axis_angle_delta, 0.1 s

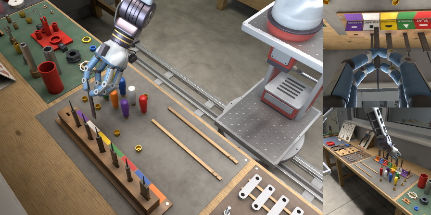R 840 -242 181, 70 1 -71, 0 100 0, 0, tips 18 -5 146, 18 8 146, -18 14 147, -18 -13 147. Camera 1086 286 786, -44 -45 -78, -72 69 0

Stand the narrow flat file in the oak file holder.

position: 2.4 -4.5 0.1; rotation: 0.02 -1.00 0.00 3.5; thumb: 0.0 0.2 -0.1; index: 0.0 -0.3 -0.2; middle: 0.0 -0.6 -0.2; ring: 0.0 0.6 -0.2
